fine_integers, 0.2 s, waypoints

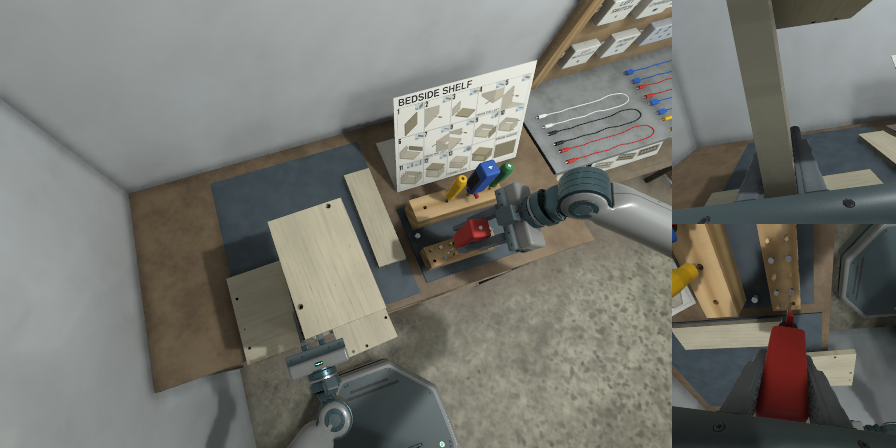R 525 -265 1077, 13 46 -88, -97 26 0, 42. L 527 131 1030, 100 0 1, 0 -100 -1, 18. Base. Camera 394 89 1810, 33 -11 -94, -32 -95 0
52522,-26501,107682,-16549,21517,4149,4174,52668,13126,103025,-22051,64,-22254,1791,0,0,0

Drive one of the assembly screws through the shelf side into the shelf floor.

52466,-26635,106554,-16626,21663,4115,3158,52672,13135,102977,-22280,-26,-22149,0,15,18,2
